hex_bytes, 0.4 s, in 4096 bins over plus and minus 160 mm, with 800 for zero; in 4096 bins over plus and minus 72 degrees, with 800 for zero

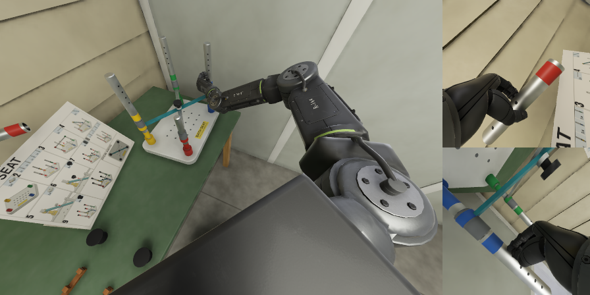R -66 396 672, 19 -6 98, -98 5 19, 0, tips 12 41 100, 21 42 106, 3 41 105, -11 42 102, -23 44 92. L -661 321 238, -48 82 30, 45 53 -72, 24, tips 12 -20 105, 17 -57 105, 4 -56 106, -11 -56 101, -23 -53 92. Base. Camera 651, 0 82 57, 100 0 0

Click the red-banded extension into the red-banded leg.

83F8087F8800800800FFF8008008007ED7F17F8800800800800800800800800800800800800800800800E47800800800800800800800800800800800800800800800800800800
